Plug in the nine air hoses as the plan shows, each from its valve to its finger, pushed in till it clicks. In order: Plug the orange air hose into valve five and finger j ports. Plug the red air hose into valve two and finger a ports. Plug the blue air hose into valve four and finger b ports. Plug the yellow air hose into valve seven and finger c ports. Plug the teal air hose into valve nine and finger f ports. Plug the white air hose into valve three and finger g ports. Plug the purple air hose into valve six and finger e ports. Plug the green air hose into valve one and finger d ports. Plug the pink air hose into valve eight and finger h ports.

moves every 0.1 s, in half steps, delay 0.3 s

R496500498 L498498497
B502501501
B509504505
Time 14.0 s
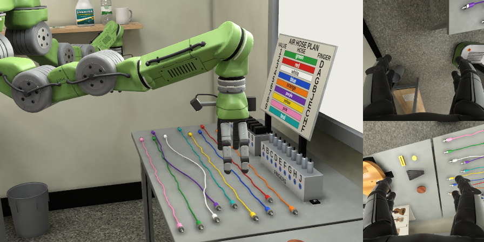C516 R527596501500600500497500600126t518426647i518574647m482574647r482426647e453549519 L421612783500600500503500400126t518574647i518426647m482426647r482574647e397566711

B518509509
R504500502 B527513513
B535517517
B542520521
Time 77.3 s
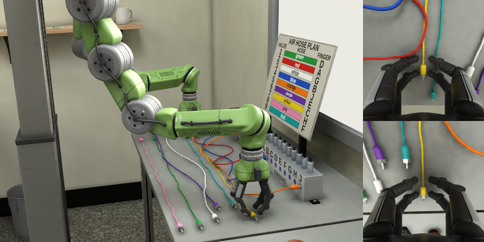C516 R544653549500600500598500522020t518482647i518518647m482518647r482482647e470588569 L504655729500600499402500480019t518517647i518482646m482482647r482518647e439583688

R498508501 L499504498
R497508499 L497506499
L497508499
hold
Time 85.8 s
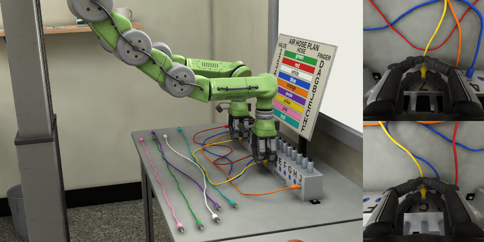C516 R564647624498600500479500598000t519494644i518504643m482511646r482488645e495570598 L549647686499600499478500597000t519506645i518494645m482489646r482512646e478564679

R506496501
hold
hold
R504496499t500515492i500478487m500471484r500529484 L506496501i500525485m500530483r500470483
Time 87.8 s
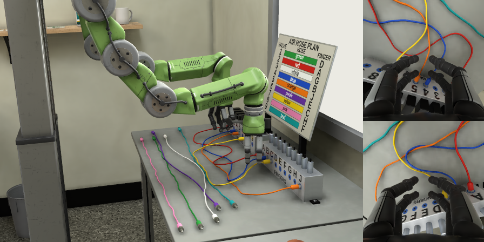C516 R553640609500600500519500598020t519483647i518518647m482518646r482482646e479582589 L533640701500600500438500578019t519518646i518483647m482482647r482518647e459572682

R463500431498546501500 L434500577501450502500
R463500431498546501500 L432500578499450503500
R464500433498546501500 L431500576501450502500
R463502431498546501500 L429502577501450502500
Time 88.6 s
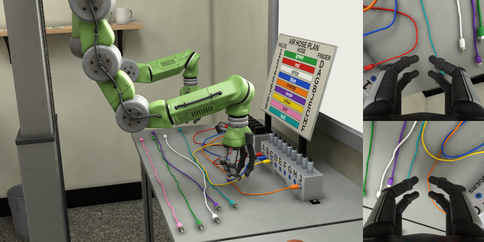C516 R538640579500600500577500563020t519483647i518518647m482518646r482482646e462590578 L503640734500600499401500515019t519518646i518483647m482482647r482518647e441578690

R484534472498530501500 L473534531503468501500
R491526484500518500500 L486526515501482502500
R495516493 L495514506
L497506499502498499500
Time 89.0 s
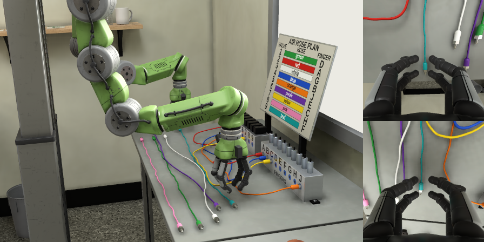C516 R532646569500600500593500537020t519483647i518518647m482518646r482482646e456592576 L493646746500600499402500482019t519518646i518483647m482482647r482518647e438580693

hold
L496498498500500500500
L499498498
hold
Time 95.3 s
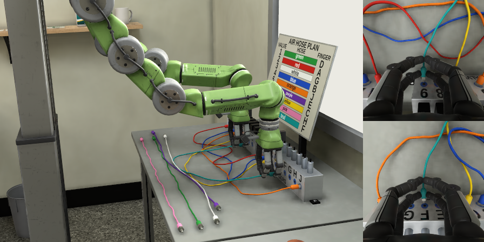C516 R564647596500600500478500598000t519493644i518506644m482511645r482489645e487579584 L548647667500600500478500598000t519508644i518494644m482489645r482512645e472568670

hold
hold
hold
R497496502 L497498502
hold
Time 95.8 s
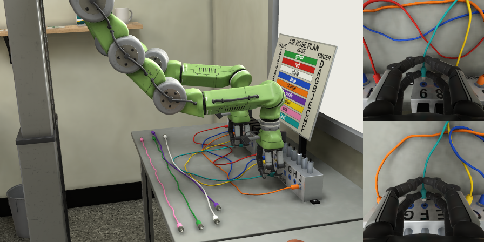C516 R564647596500600500478500597000t519493644i518506644m482511645r482489645e488579584 L548647667500600500478500598000t519508644i518494643m482489645r482512645e472568671

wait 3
R498498501 L500498500
R501498502 L501496502
R504496502 L503496501
L503498501
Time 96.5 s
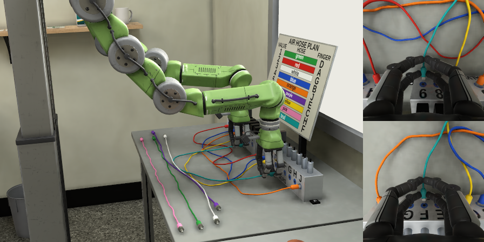C516 R564647596500600500478500597000t519493644i518506644m482511645r482489645e487579584 L548647667500600500478500598000t519508644i518494643m482489645r482512645e472568671

R501498502 L504498502
R504500502 L504498502
R507498503 L504498502
R507496503 L505498504
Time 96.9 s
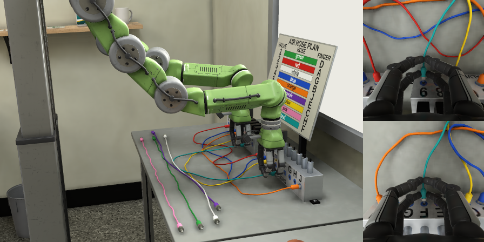C516 R565647596500600500478500597000t519493644i518506644m482511645r482489645e488578585 L549647667500600500478500598000t519508644i518494643m482489645r482512645e474567671

R507496503 L508496504
R509498503 L509496503
R512496504 L512498504
R515494504 L515496504
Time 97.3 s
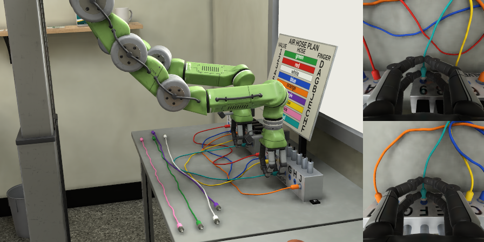C516 R567647597500600500478500597000t519493644i518506644m482511645r482489645e490577585 L551647668500600500478500598000t519508644i518494643m482489645r482512645e475566671

R517496503 L516496506
R517496503 L516496506
R518494505 L521494505
R523494506 L523494506
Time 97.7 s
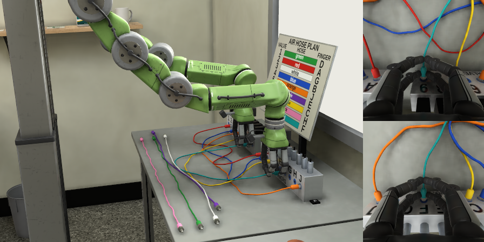C516 R568647597500600500478500598000t519494644i518505643m482511645r482489645e493575585 L552647668499600500478500598000t519508644i518494643m482489645r482512645e478564671

R526494506 L527492508
R526492506499500496500 L527492508
hold
R517492503 L516492506
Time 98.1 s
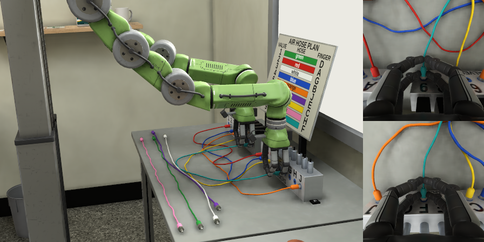C516 R569647597499600500478500598000t519494644i518505643m482511645r482489645e495573586 L553647668499600500478500597000t519508644i518494643m482489645r482512645e481561671

R512492504 L513494505
R508494502 L509494503
R504494502 L504496502
R503494501 L504496502
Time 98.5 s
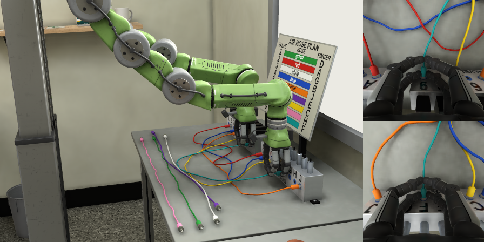C516 R570647597500600500478500598000t519494644i518505643m482511645r482489645e496572586 L554647668499600500478500597000t519508644i518494643m482489645r482512645e482560671

L504496502
hold
hold
R501494502t500513493i500480489m500473486r500527486 L502496503t499485492i500521488m500528485r500472485
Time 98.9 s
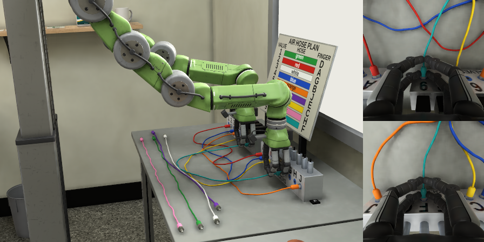C516 R570647597500600500478500598000t519494644i518505643m482511645r482489645e494574586 L554647668499600500478500598000t519508644i518494643m482489645r482512645e480562671

R500494500t500504498i500492496m500486494r500514494 L501496502t499495497i500509496m500515494r500485494
R498494501t500493502i500507502m500501500r500499500 L498494501t499506501i500494502m500499500r500500499
R497492499t500489503i500512503m500506501r500494501 L496492501t500509502i500488503m500493501r500505501
R496486501t499488503i500514503m500506501r500494501 L496488501t500510502i500486503m500493501r500506501
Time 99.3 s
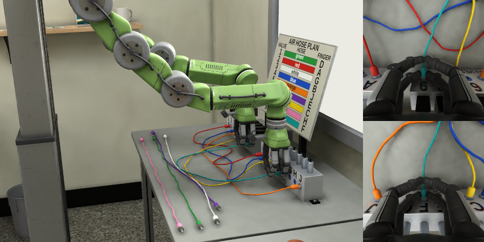C516 R570647597500600500478500598000t519494644i518505643m482511645r482488645e494574586 L554647668500600500478500598000t519508645i518494644m482489645r482512645e480563671

R492480498t499493501i500510502m500506501r500494501 L493480500t500506502i500490502m500494501r500506501
R488472496500502500500i500504501m500502501r500498501 L486474500500498500500i500496500m500498500r500503500
R481468494500506500500 L479466502500494500500i500500501r500501500
R474474486500518500500t500501500i500499500r500501500 L466474511500484500500t500499500i500501500r500499500
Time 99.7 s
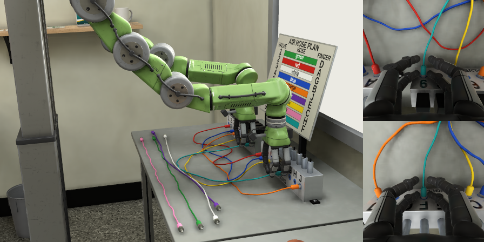C516 R570645597501600500478500598018t518483647i518516646m482516646r482483646e492575585 L554645668500600500478500598018t519517646i518484646m482483647r482517646e478564671

R466486475501532502500 L455486523500472500500
R458494463501540502500 L441496538500462500500
R452498455498544501500 L430498550500458500500
R448498449498548501500 L422500556501456502500
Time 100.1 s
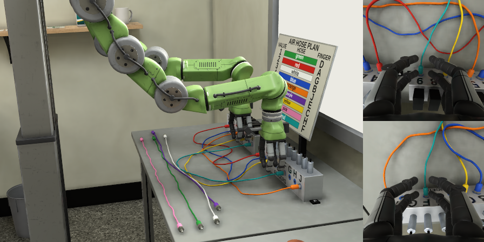C516 R565640595501600500487500599020t518482646i518518647m482518647r482482647e489578584 L549640670501600500470500595020t518518647i518482647m482482646r482518647e472567672

R447498447500548500500 L418500561499456503500
R446500445500548500500e476514490 L416500562499456503500e431514516
R444500444499548503500 L416502562501456502500
R444500444500548500500 L418502564501456502500
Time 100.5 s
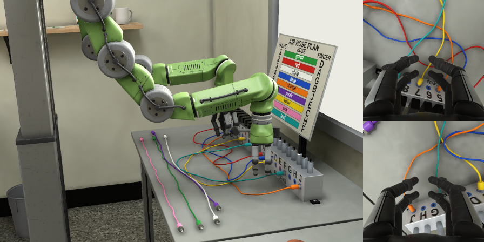C516 R555639585501600500521500598019t518483646i518518647m482518647r482482647e479583580 L534639680501600500442500582019t518518647i518482647m482482646r482518647e458574675

R444502444500548500500 L418502564501454502500
R446502445499548503500 L416502562501454502500
R447502444499546503500 L416504562501456502500
R447506444498546501500 L416508562501456502500
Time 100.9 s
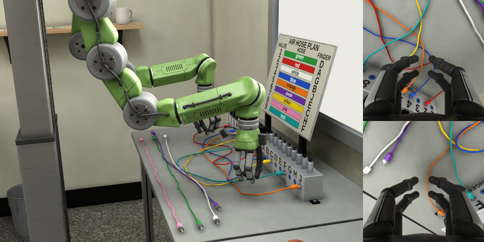C516 R544640573501600500553499585019t518483646i518518647m482518647r482482647e468587576 L517639693501600500419501559019t518518647i518482647m482482646r482518647e442578678

R447512444498548501500 L416514562499456503500
R446518445498548501500 L416520562499456503500
R446520445500546500500 L419524563501456502500
R449524447500548500500 L423524558503456501500
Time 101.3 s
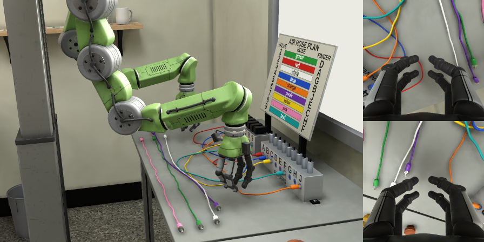C516 R533641561500600500579500561019t518483646i518518647m482518647r482482647e459590574 L499640706501600500405501530019t518518647i518482647m482482646r482518647e429581678

R457524454498546501500 L435524550501456502500
R467520467498540501500 L450522537501462502500
R478516479498530501500 L466518525501472502500
R488512489498516501500 L480514514501484502500
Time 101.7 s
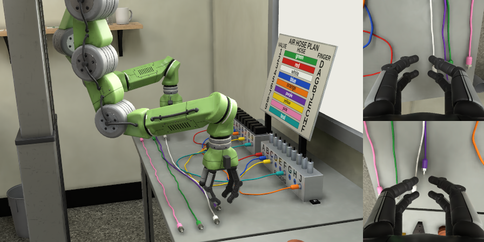C516 R522645549500600500596500529019t518483646i518518647m482518647r482482647e450592574 L483645718500600500400500498019t518518647i518482647m482482646r482518647e420583675

R495508496500506500500 L492508506
L498504501502498499500
hold
L497498499
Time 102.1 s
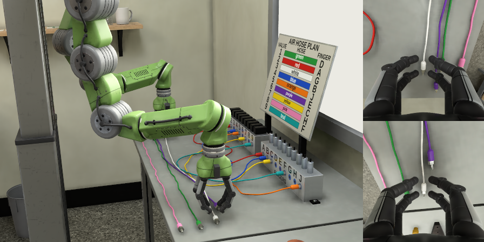C516 R518649545500600500599500511019t518483646i518518647m482518647r482482647e447592574 L477649723500600500402500481019t518518647i518482647m482482646r482518647e418584674

hold
L497500499
R497504499 L499506498500504500500
R500512500 L499512498500506500500
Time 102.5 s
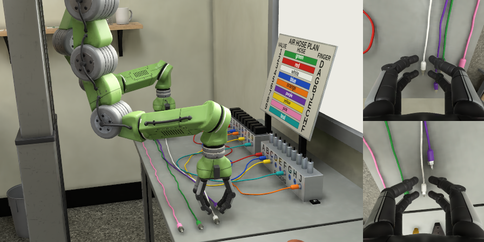C516 R518649545500600500599500511019t518483646i518518647m482518647r482482647e447592574 L477649723500600500402500480019t518518647i518482647m482482646r482518647e418584674

R500522500499500498500 L498522497500506500500
R498528501 L498528497500506500500
R497526499 L499526498
R497516499 L497518499
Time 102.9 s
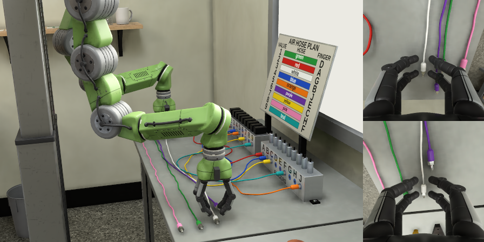C516 R519651545500600500599500511019t518483646i518518647m482518647r482482647e447593574 L477651723500600500401500483019t518518647i518482647m482482646r482518647e418584674

R497510499 L497510499
hold
Rt500502500i500497500m500497500r500503500 L497508499t500497500i500503500m500502500r500498500
Rt500504500i500495500m500495500r500504500 Lt500495500i500505500m500505500r500496500
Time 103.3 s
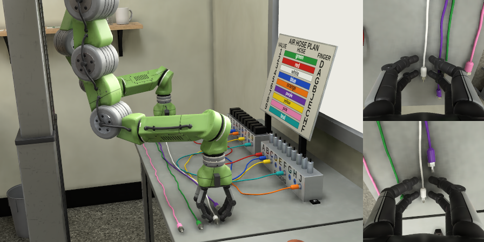C516 R519655545501600500599499511019t518483646i518518647m482517647r482482646e447593574 L477655723500600500401500485019t518517647i518482646m482482646r482517646e418585674

hold
Rt500504500i500495500m500495500r500504500 Lt500495500i500505500m500505500r500495500
Ri500498500m500499500r500502500 Lt500499500i500501500m500501500r500499500
R497508502t500507497i500489495m500488495r500511495 Lt500492496i500511495m500512495r500488495
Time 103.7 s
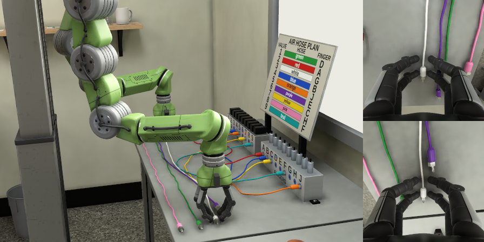C516 R519655545501600500599499511014t518485646i518515646m482515647r482485646e447593574 L477655723500600500401500485014t519515647i518485646m482485646r482515646e418585674

Rt500514493i500479489m500477488r500523489 Lt500485492i500522488m500523488r500477488
Rt500519489i500472483m500469482r500530483 L499508498t500480489i500528483m500530483r500470483
Rt500517491i500476486m500469483r500530484 Li500524486r500470484
Rm500470484
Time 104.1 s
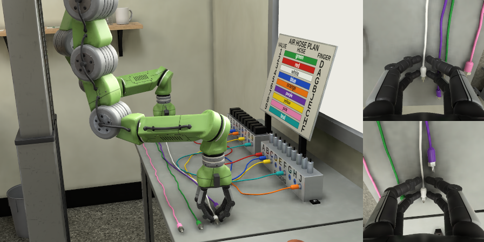C516 R519655545501600499599499511002t518491645i518508644m482512646r482487646e447593574 L477655723500600500401500485001t519509645i518492644m482488646r482513646e418585674

hold
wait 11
R497496502 L499494498
R498482501501498502500 L499482498498502501500
R505460504500490500500 L507460500500508500500
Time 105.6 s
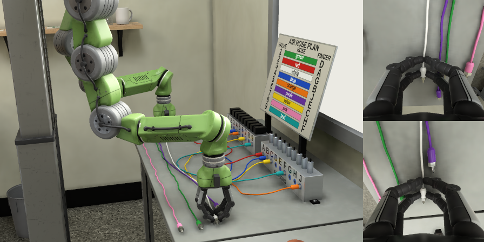C516 R519656545501600499599499511000t518492644i518506643m482511645r482488645e447593574 L477656723500600501401500485000t519507644i518494643m482489645r482511645e418585674

R510444510500480500500e504500499 L513444498500518500500e509480506
R520434522500466500500e521496495 L526438499500530500500e506486505
R531430532501454502500e517498496 L539440497498542501500e528478520
R545428542501448502500 L557448498498548501500
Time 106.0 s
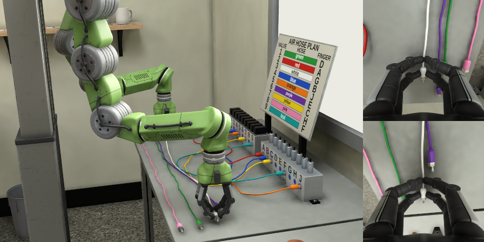C516 R519652546500600499599500514000t518492644i518506643m482511645r482488645e447593574 L478652723500600501401500487000t519507644i518494643m482489645r482511645e418585674

R554432550501446502500 L565460496498548501500
R558440553501444502500 L570472496500548500500
R558452553500444500500 L570478496499548498500
R555472552500444500500 L570486496499550498500
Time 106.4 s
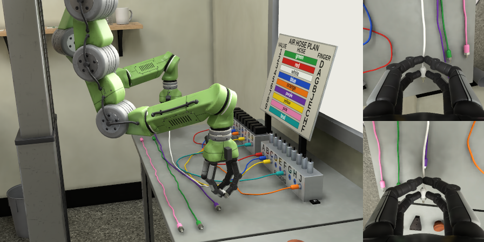C516 R525637552501600499590500543000t518492644i518506643m482511645r482488645e453592573 L486639722500600501401500516000t519507644i518494643m482489645r482511645e423580678

R553488553503444501500 L569494494499550498500
R555496552503444501500 L569498494500548500500
R556504554502446499500 L570500496500548500500
R556522554501446497500 L570508496499548498500
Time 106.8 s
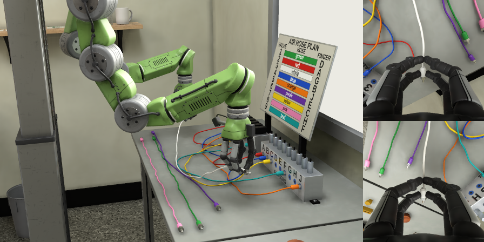C516 R538628563500600499565501576000t518492644i518506643m482511645r482488645e465588574 L501635721500600500413500549000t519507644i518494643m482489645r482511645e434577683

R555540552501446497500 L570516496501550497500
R553552549502446499500 L565522496501548497500
R550558545502446499500 L563528496501548497500
R543554538501450497500 L554532497501544497500
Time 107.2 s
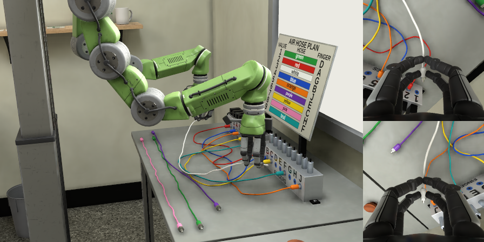C516 R550629575500600500530500595000t518492644i518506643m482511645r482488645e475584576 L517636720499600500436499577000t519507644i518494643m482489645r482511645e447574688

R536544528501458497500 L543532499501538497500
R526532516502474496500 L528528502501524497500
R516522509502488496500 L516522501501510497500
R507512503501496497500 L507512500
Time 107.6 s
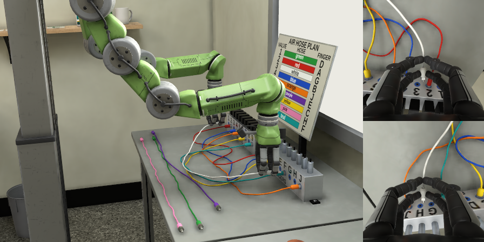C516 R561641584499600500491500600000t518493644i518506643m482511645r482488645e485580580 L530642719499600500467500594000t519507644i518494643m482489645r482511645e459570691

R503504501 L503504501
hold
hold
hold
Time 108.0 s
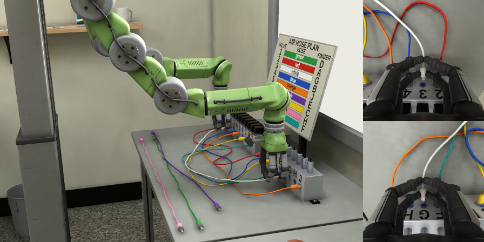C516 R566647587500600500478500598000t518493644i518506643m482511645r482488645e489578581 L536647720500600500478500597000t519507644i518494643m482489645r482511645e465569692

hold
L497498499500502500500
R500498500 L500498500
R501498502 L502500499
R502498503 L504500499
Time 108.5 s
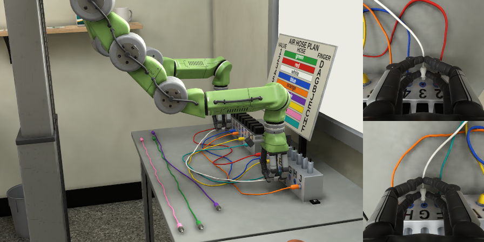C516 R566647587500600500478500598000t518493644i518506643m482511645r482488645e489578581 L536647720500600500478500597000t519507644i518494643m482489645r482511645e465569692

R504500502 L504498499
R506500501 L506498501
R506498501 L503498501
R506496501 L506496501
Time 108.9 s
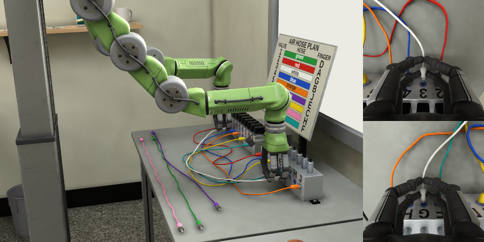C516 R567647588500600500478500598000t518493644i518506643m482511645r482488645e490577581 L537647720500600500478500598000t519507644i518494643m482489645r482511645e466568692

R506498501 L507498503
R506498501 L507498503
R508496502 L508496502
R511496502 L511496502
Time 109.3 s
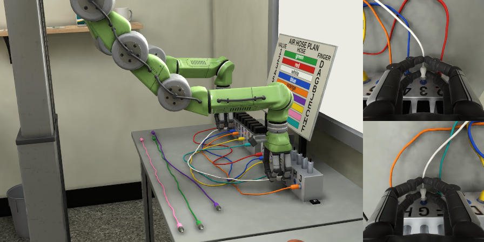C516 R569647588500600500478500598000t518493644i518506643m482511645r482488645e491576581 L538647720500600500478500598000t519507644i518494643m482489645r482511645e467567693

R514496503 L514496503
R518496502 L517496503
R518496502 L518496505
R519494504 L518494505
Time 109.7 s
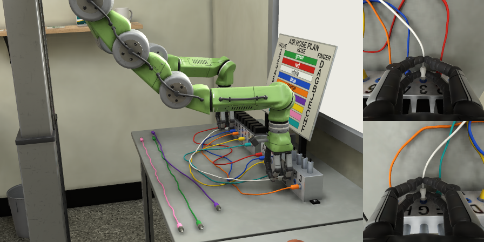C516 R570647588500600500478500598000t518493644i518506643m482511645r482488645e494574582 L539647721500600500478500598000t519507644i518494643m482489645r482511645e470566694

R522494504 L522492507
R525494505 L526494506501500497500
R529492504 L529494507
hold
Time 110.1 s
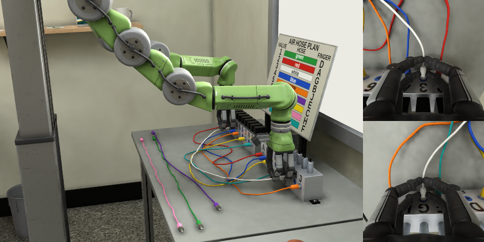C516 R571647589499600500478500598000t518493644i518506643m482510645r482488645e496572582 L541647721499600500478500598000t519507644i518494643m482489645r482511645e472564694

Rr500531483
R516494501 L515494504
R513494501 L511494502
R507496500 L507494503
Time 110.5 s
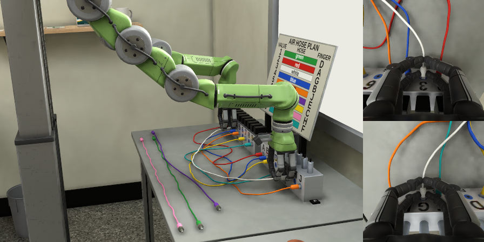C516 R572647589499600500478499598000t518493644i518506643m482510645r482488646e498570582 L542647721499600499478500597000t519507644i518494643m482489645r482511645e474562695

R504496499 L504496502
R504496499
L506494501
hold
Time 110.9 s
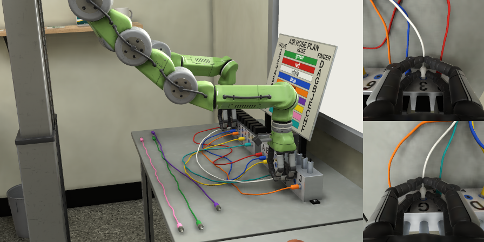C516 R572647589499600500478500598000t518493644i518506643m482510645r482488646e497571582 L542647721499600500478500598000t519507644i518494643m482489645r482511645e473564695

hold
R504496499t500514493i500480489m500473486r500528486 L503496501t500486493i500520489m500526487r500474486
R502496499t500505497i500492496m500486493r500515493 L500496500t500495498i500508496m500514494r500486494
R499494498t500494502i500506502m500501500r500500499 L500494500t500506502i500494502m500499500r500501500
R499492498t500490503i500512503m500507501r500495501 L497492499t500510502i500489503m500494501r500506501
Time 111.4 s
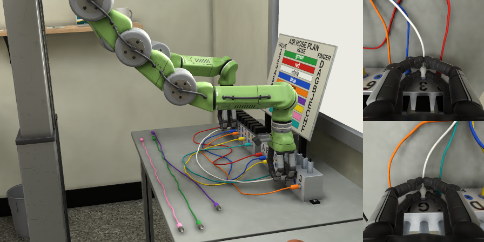C516 R572647589500600500478500598000t518493644i518506643m482510645r482488646e496572582 L542647721500600500478500598000t519507644i518494643m482489645r482511645e472564695

R496486498t500489503i500513503m500507501r500494501 L497486499t500511503i500487503m500493502r500506501
R493480497t500493501m500507501 L492482498i500491502r500506501
R486474497500502500500t500498500i500503501m500503500r500498500 L486472497500498500500t500502501i500496501m500498501r500502501
R481468496500506500500t500501500m500501500 L477468499500492500500
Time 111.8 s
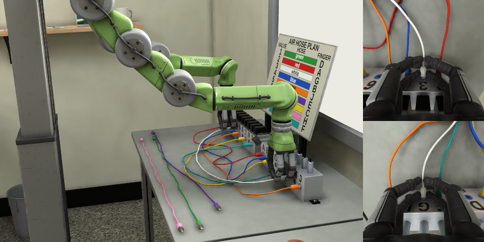C516 R572647589500600500478500598006t518488645i518509645m482513646r482486646e495573582 L542647721500600500478500598005t519512645i518490645m482486646r482514646e471565694

R472474490500518500500m500499500 L465474502500480500500i500501500r500499500
R463486484500530500500 L450484505500466500500i500501500
R453494481500540500500 L433494512498454501500
R445498477500546500500 L420498518498448501500
